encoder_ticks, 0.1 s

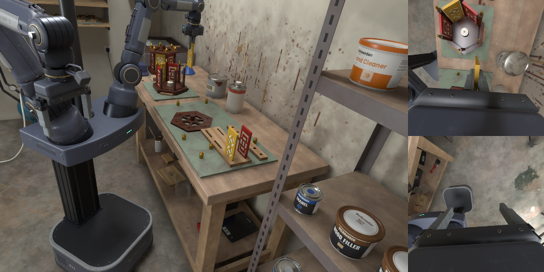R joints 9 -7 3 102 -20 84 -4, 330 -330 1187, 0 0 -100, 0 -100 0, 110. L joints 56 5 -18 69 -12 84 69, 138 656 1198, -11 8 -99, 62 79 -1, 7. Torso joints 577. Base. Camera 897 -730 1546, -35 79 -51, 89 45 10
2153,1969,2088,3204,1825,3000,2005,110,2684,2100,1844,2838,1916,3007,2829,7,577,0,0,2048

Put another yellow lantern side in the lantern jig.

2152,1969,2088,3204,1825,3000,2006,110,2767,2160,1796,2740,1989,3026,2710,0,577,0,0,2048
